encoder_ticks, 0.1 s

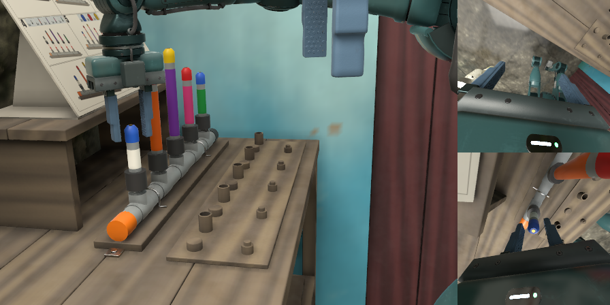R joints 101 20 -104 57 -76 87 -84, 600 -162 165, 0 0 -100, -88 -48 0, 40. L joints 129 54 -99 112 -60 102 -120, 368 224 321, 0 0 -100, 0 -100 0, 110. Torso joints 359. Base. Camera 453 629 365, -1 -96 -29, -100 2 -4
3193,2279,865,2696,1183,3038,1096,40,3512,2661,926,3327,1363,3212,683,110,359,0,0,2048

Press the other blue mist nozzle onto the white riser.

3214,2279,874,2694,1191,3062,1096,40,3512,2662,926,3327,1362,3212,683,110,359,0,0,2048
